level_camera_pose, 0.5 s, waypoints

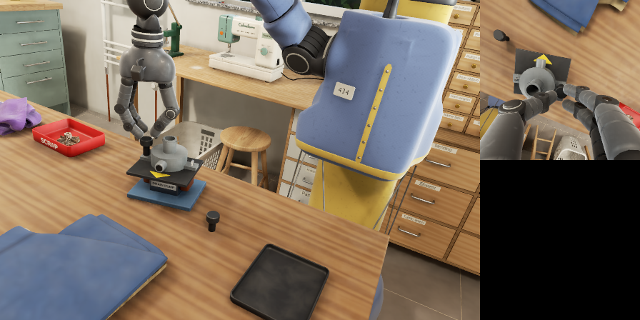R -166 332 739, -1 100 1, -100 -1 10, 9, tips 0 -17 176, 15 15 178, -15 15 178. Camera 1285, 5 46 88, 99 -11 0
R459583435499600501400499510009t500500500i500500500m500500500

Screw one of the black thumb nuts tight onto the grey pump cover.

R459586434500600501402499518009
